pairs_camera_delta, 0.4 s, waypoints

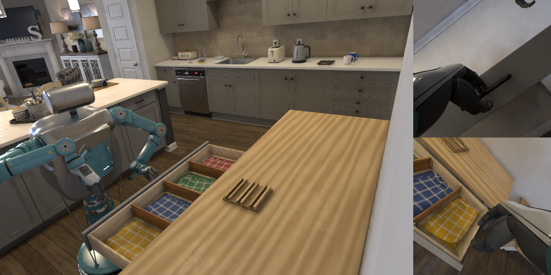R -450 231 1066, -2 86 50, 82 30 -49, 35, tips 15 22 124, 21 72 125, 4 72 125. L -289 256 1509, 64 69 -35, -34 66 67, 30, tips 16 -24 124, 21 -68 125, 4 -70 125. Base. Camera 1616, -11 -90 -43

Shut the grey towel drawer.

R: position x=+1 y=+0 z=+0 grip=+1 thumb thumb_x=+0 thumb_y=-1 thumb_z=+0 index index_x=+0 index_y=+0 index_z=+0 middle middle_x=+0 middle_y=+0 middle_z=+0 | L: position x=+2 y=+1 z=-1 rotation rx=+0.2 ry=-0.3 rz=-0.2 grip=+1 thumb thumb_x=+0 thumb_y=+0 thumb_z=+0 index index_x=+0 index_y=+0 index_z=+0 middle middle_x=+0 middle_y=+1 middle_z=+0 | base forward=+0 left=-1 turn_left=+0.0
